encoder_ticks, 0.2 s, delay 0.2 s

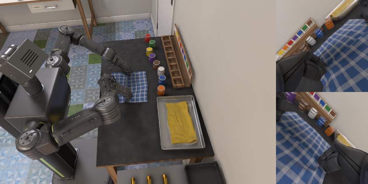R joints 94 -20 -112 88 58 -81 117, 404 200 15, 2 0 -100, 100 0 2, 0, tips 12 42 100, 19 44 106, 4 48 105, -10 38 102, -23 40 92. L joints 103 100 -123 127 50 -44 43, 405 393 14, 2 0 -100, -100 1 -2, 0, tips 15 -40 101, 19 -49 105, 7 -45 105, -11 -42 102, -23 -43 92. Torso joints 635. Base. Camera 501 -534 998, -2 62 -79, 100 -3 -5
3121,1818,770,3049,2713,1125,3381,0,12,42,100,19,44,106,4,48,105,-10,38,102,-23,40,92,3216,3181,646,3488,2614,1553,2535,0,15,-40,101,19,-49,105,7,-45,105,-11,-42,102,-23,-43,92,635,0,0,2048

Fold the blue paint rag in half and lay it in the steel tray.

3212,1835,817,3074,2793,1122,3357,0,18,69,81,14,16,90,4,37,99,-10,38,102,-23,40,92,3259,3202,741,3517,2743,1445,2457,0,18,-67,82,17,-29,95,5,-34,99,-11,-41,102,-23,-43,92,636,0,0,2048
